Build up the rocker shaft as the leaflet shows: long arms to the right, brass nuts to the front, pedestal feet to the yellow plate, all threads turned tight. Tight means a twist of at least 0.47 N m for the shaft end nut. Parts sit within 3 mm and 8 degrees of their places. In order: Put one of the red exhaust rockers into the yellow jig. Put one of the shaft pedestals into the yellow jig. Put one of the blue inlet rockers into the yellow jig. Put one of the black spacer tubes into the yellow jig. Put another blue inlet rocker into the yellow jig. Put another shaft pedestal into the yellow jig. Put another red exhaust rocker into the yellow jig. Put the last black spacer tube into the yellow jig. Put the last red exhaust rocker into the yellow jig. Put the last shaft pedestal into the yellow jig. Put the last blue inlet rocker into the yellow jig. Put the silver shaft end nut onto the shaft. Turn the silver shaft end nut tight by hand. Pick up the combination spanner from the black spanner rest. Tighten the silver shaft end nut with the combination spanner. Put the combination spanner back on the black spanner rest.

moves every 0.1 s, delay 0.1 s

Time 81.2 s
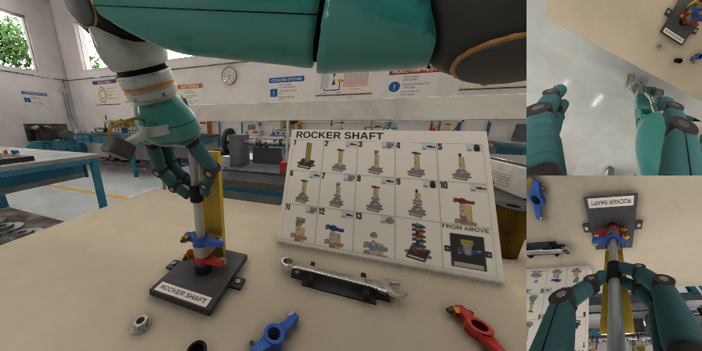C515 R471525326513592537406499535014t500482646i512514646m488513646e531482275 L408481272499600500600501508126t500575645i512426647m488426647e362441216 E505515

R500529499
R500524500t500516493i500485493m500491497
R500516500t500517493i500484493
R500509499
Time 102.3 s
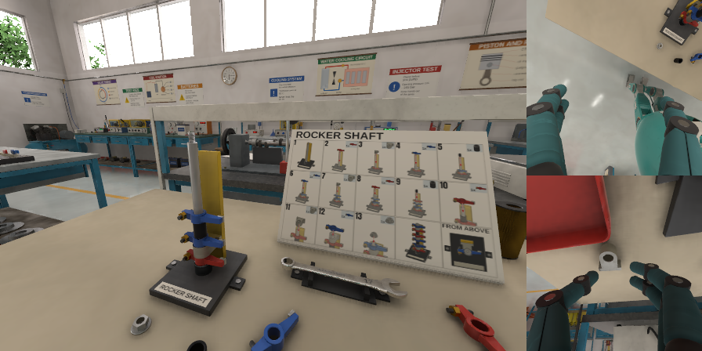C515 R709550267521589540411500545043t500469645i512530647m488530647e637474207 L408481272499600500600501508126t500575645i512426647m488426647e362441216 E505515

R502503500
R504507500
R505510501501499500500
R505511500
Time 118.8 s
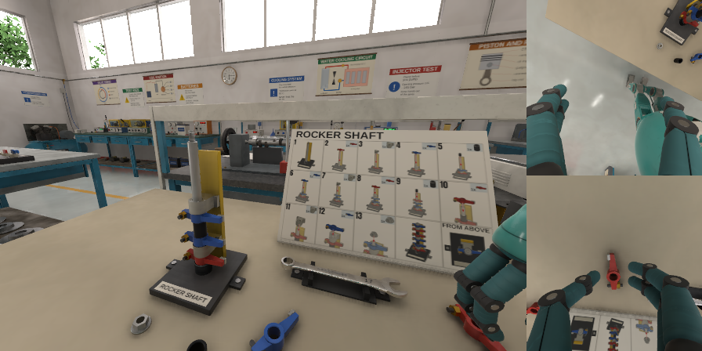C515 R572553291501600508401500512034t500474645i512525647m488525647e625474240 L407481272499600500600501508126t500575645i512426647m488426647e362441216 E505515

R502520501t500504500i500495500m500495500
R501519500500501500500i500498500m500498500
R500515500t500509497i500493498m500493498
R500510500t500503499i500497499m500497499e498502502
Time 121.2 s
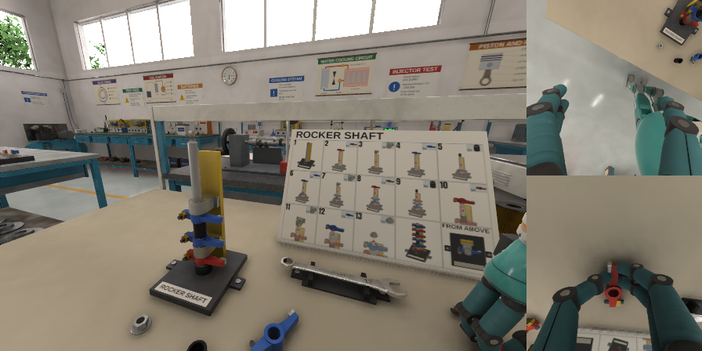C515 R572562291501600507401500513005t500489644i512510646m488511646e624478241 L407481272499600500600501508126t500575645i512426647m488426647e362441216 E505515

R500487501
R500486501
R500488500
R500493500
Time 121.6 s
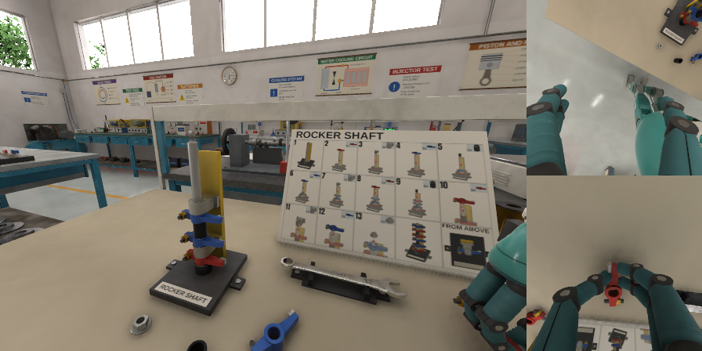C515 R572556291501600508401500513005t500489644i512510646m488511646e625475240 L407481272499600500600501508126t500575645i512426647m488426647e362441216 E505515

hold
R500499500
hold
R499499500
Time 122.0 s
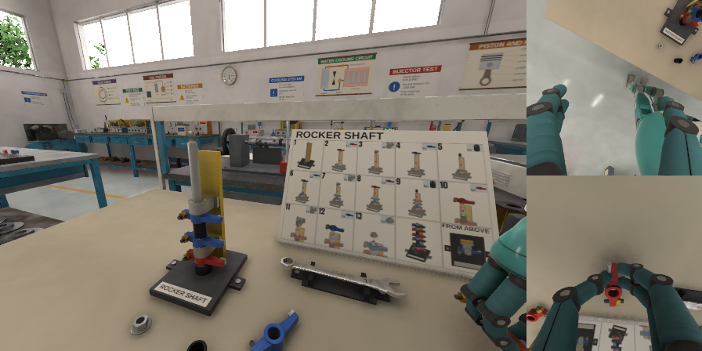C515 R572555291501600508401500513005t500489644i512510646m488511646e625475240 L407481272499600500600501508126t500575645i512426647m488426647e362441216 E505515

R495496501500499500500
R489490504500497500500
R478480508500494500500
R468470511499491501500
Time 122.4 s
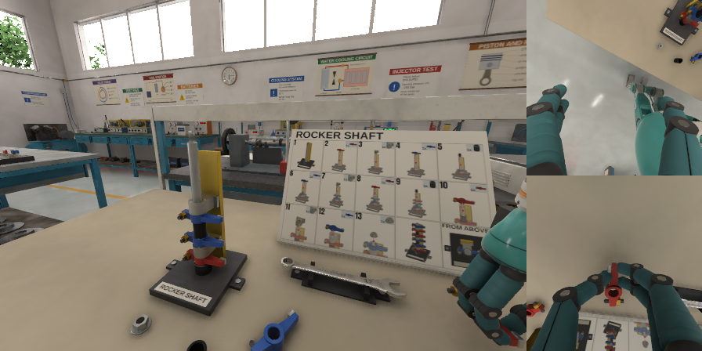C515 R569552292501600507401500510005t500489644i512510646m488511646e624474242 L408481272499600500600501508126t500575645i512426647m488426647e362441216 E505515

R460463513499487501500
R456459515499483500500
R454457516499481501500
R453456516499479501500e468483530
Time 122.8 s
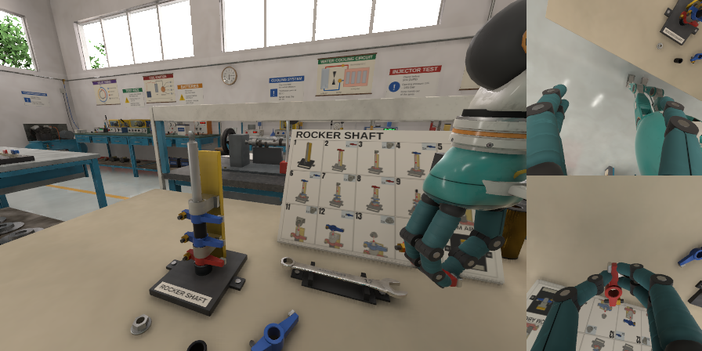C515 R548533299498600506401498484005t500489644i512510646m488511646e613470256 L408481272499600500600501508126t500575645i512426647m488426647e362441216 E505515

R453457515500478501500e466481528
R453457515500477501500t500526485m500475487
R454458515500476502500
R454457516500476502500
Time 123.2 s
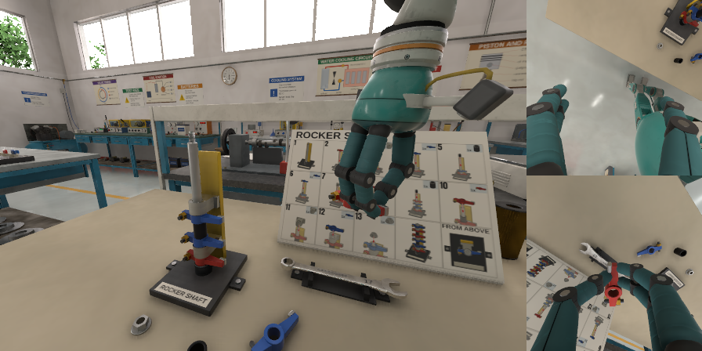C515 R531517305495600504411497455005t500489644i512510646m488511646e601464266 L408481272499600500600501508126t500575645i512426647m488426647e362441216 E505515

R454458516501477502500
R453459516501478502500
R452463516501479502500
R451468516502481502500
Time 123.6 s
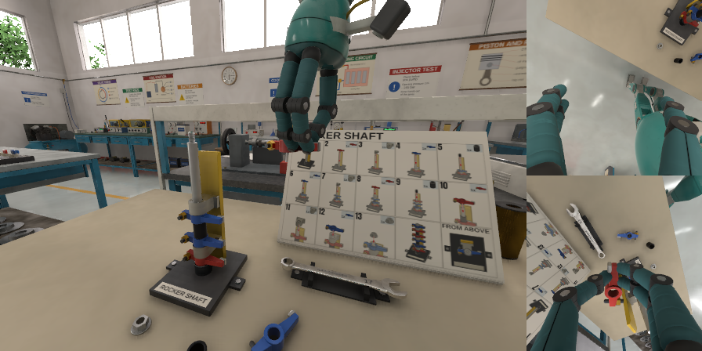C515 R507497313490599501434494425005t500489644i512510646m488511646e576455276 L408481272499600500600501508126t500575645i512426647m488426647e362441216 E505515

R452475515502484501500
R454482515501486501500e447487503
R452491516501488501500e444491500
R452498516502490501500e442495496
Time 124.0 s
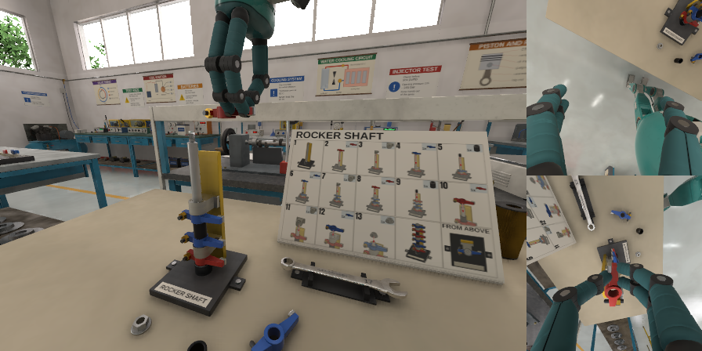C515 R486488320488599500453494412005t500489644i512510646m488511646e551449278 L408481272499600500600501508126t500575645i512426647m488426647e362441216 E505515

R468502511
R487502505
R498504502501500501500
R501503501
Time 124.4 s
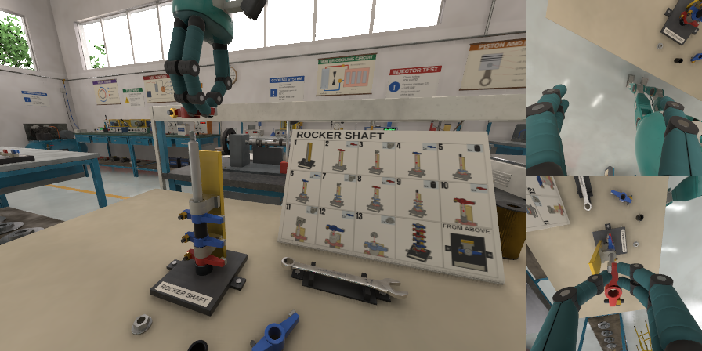C515 R477490323487599500457495410005t500489644i512510646m488511646e540450276 L407481272499600500600501508126t500575645i512426647m488426647e362441216 E505515

R501502500
R500503500
hold
hold
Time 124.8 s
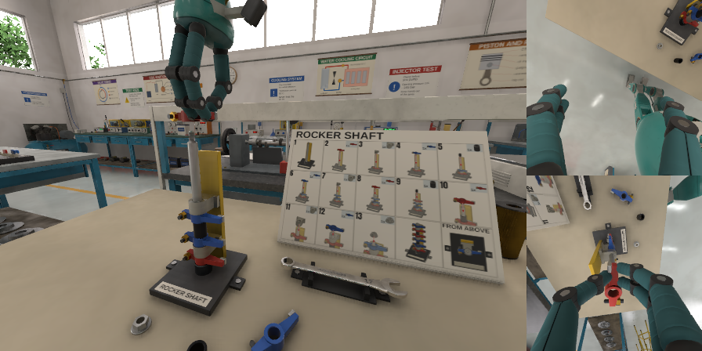C515 R477491323487599501457495410005t500489644i512510646m488511646e541450277 L408481272500600500600501508126t500575645i512426647m488426647e362441216 E505515

hold
R500500500t500527484m500476488
R499502500
R499505500
R500508500
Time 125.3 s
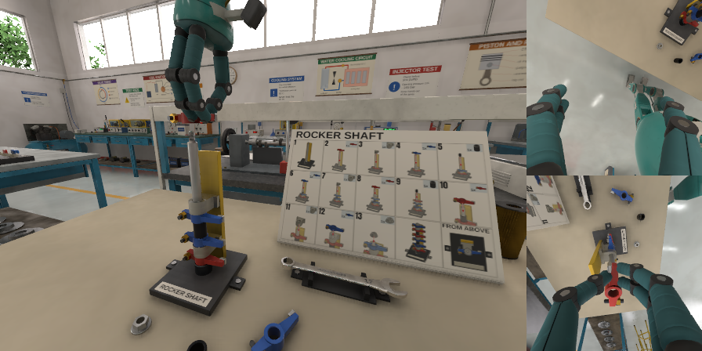C515 R477492323487599501457495410005t500489644i512510646m488511646e541451277 L407481272499600500600501508126t500575645i512426647m488426647e362441216 E505515

R500509500
R500509500
R500509500
R500508500
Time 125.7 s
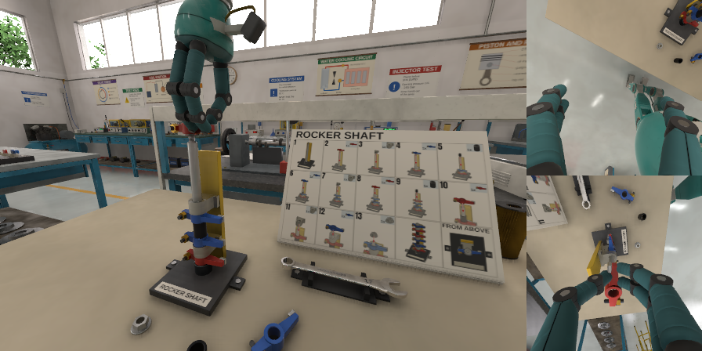C515 R477496323487599501457495410005t500489644i512510646m488511646e542453277 L407481272499600500600501508126t500575645i512426647m488426647e362441216 E505515

R500506500
R500505500
R500505500
R500505499
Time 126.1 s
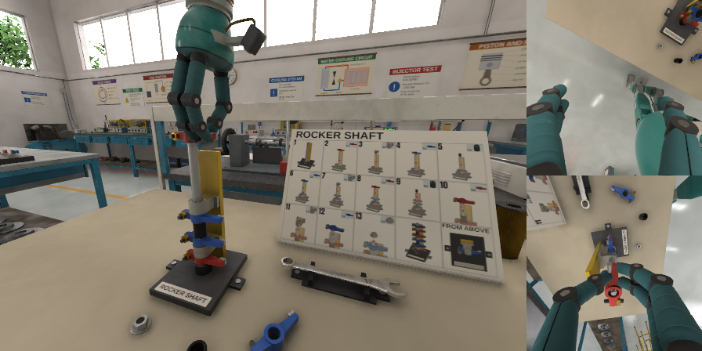C515 R477499323487599501457495410005t500489644i512510646m488511646e543455278 L407481272499600500600501508126t500575645i512426647m488426647e362441216 E505515

R500505499
R500507500
R500510500
R500513500
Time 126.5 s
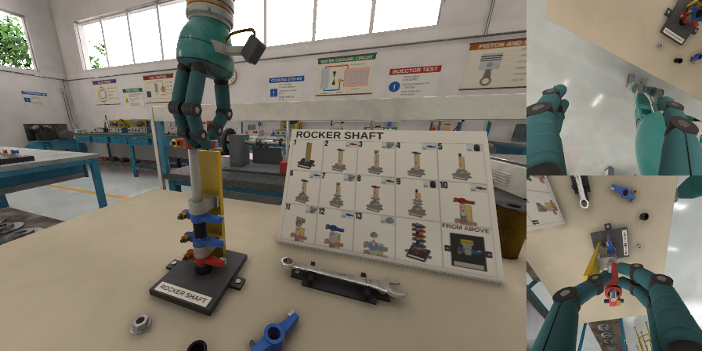C515 R477502323487599501457495410005t500489644i512510646m488511646e543456278 L407481272499600500600501508126t500575645i512426647m488426647e362441216 E505515

R500517500499499500500
R500520500500498501500
R501522501500496501500
R501522501500494500500
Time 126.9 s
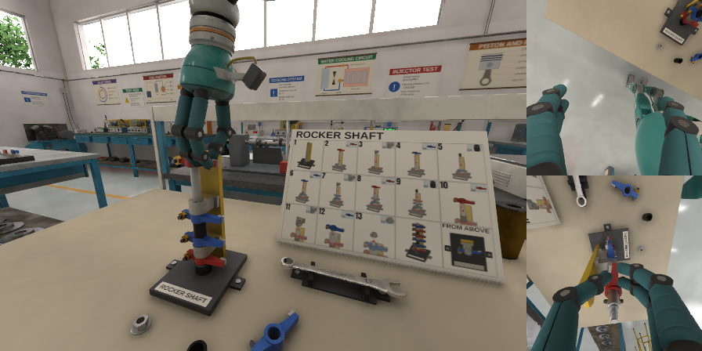C515 R477511323486599500460494408005t500489644i512510646m488511646e544462279 L408481272499600500600501508126t500575645i512426647m488426647e362441216 E505515

R501522501500493500500
R501522501500492500500
R501519501500493500500
R500514500500495500500
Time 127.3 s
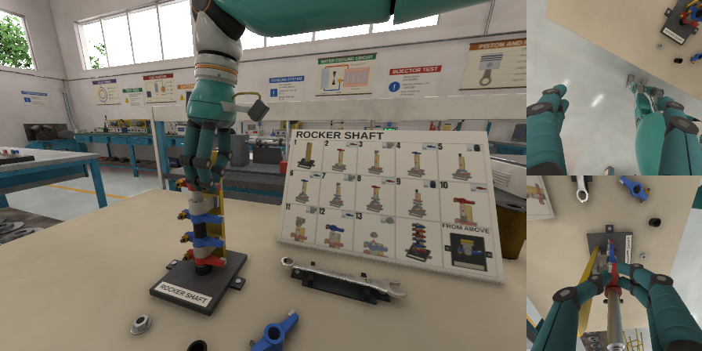C515 R478520324487599498470494405005t500489644i512510646m488511646e544468279 L408481272499600500600501508126t500575645i512426647m488426647e362441216 E505515

R500509500
R500506500
hold
R500501499
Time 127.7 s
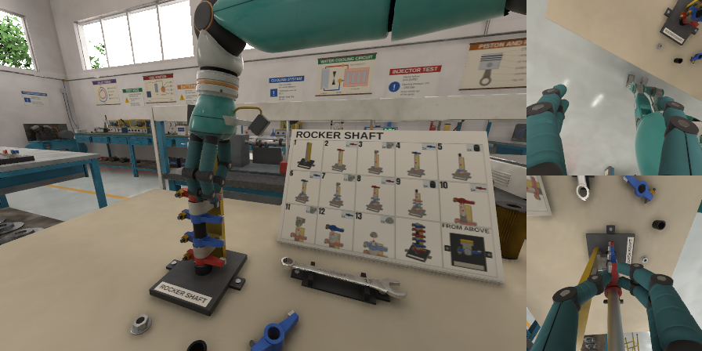C515 R478523324486599498472494404005t500489644i512510646m488511646e544469279 L407481272499600500600501508126t500575645i512426647m488426647e362441216 E505515

hold
hold
R500501500500498500500t500521489i500484493m500482492
R500502500t500507497i500494498m500494498
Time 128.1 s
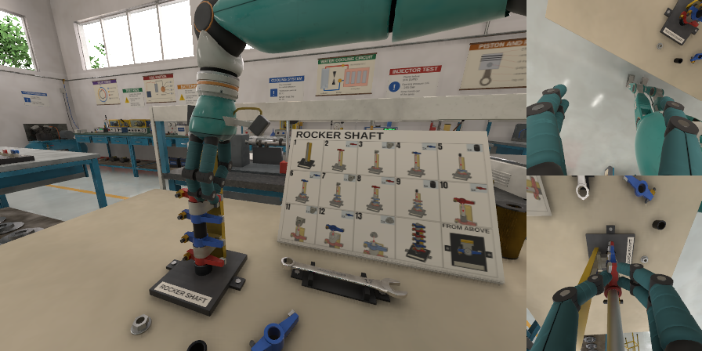C515 R478523324486599498472494404005t500489644i512510646m488511646e544469279 L407481272499600500600501508126t500575645i512426647m488426647e362441216 E505515

R500502500500498499500t500499500i500501500m500501500
Rt500498500i500502500m500502500
Rt500497500i500503500m500503500
Rt500497500i500504500m500504500
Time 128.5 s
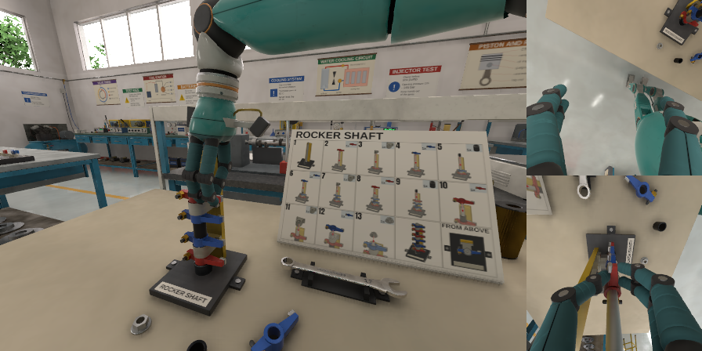C515 R478524324487599498474495404010t500486645i512513646m488513647e544470279 L408481272499600500600501508126t500575645i512426647m488426647e362441216 E505515

Rt500497500
Rt500497500
hold
Rt500498500
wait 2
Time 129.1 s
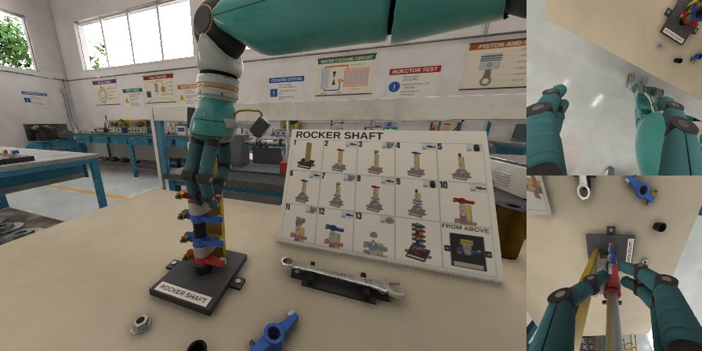C515 R478524324487599498474495404016t500483645i512516646m488517647e544470279 L408481272499600500600501508126t500575645i512426647m488426647e362441216 E505515

R500494501t500489500i500508500m500509500
R501488501t500486500i500509500
R503485501t500486500i500509500
R506486499500501500500t500490500
R512485497500504500500t500496500
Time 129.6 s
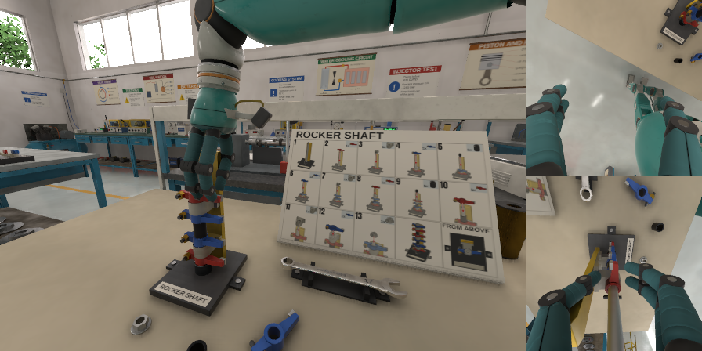C515 R479519324487599498474495404038t500469645i512524646m488525647e546467279 L407481272500600500600501508126t500575645i512426647m488426647e362441216 E505515

R517485496500506500500t500503501m500501500
R513491496500505500500t500506501
R507498496500504500500
R503503493500504499500
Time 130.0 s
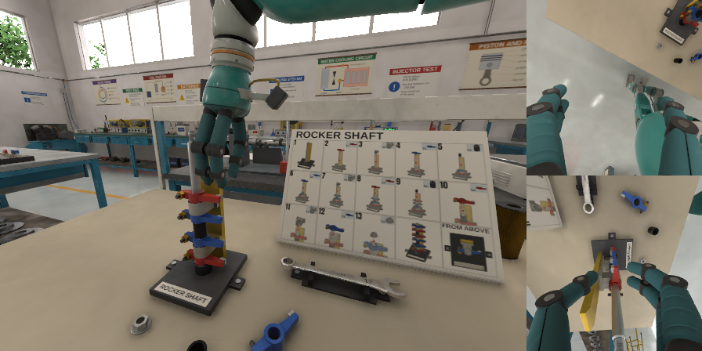C515 R484514322487599500467495406039t500470645i512526646m488526647e552465280 L408481272500600500600501508126t500575645i512426647m488426647e362441216 E505515

R503507489501506499500
R502516479502513500500e517505500
R499526470502520500500
R495534464503526501500
